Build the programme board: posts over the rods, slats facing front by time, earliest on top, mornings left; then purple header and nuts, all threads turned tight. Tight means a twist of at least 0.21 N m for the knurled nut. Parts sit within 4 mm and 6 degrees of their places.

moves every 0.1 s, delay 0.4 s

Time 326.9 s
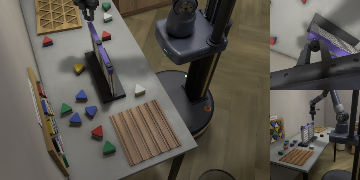C555 R446726512500600500592500462025e518623515

R500502500
R500505500
hold
hold
R500503501
R499502501
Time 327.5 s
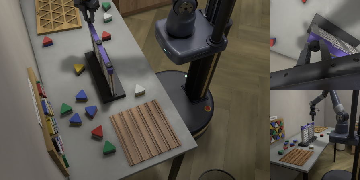C555 R446729512500600500592500462025e516624515

hold
R499499500
R499499499
R500499499
hold
hold
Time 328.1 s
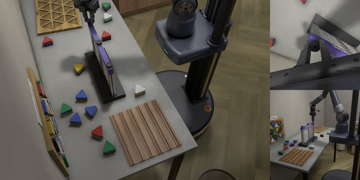C555 R446730512500600500592500462025e516624515

R500501500
R500503500
R500505500
R500505501500502500500
R500503500500511500500
R500502500500523500500
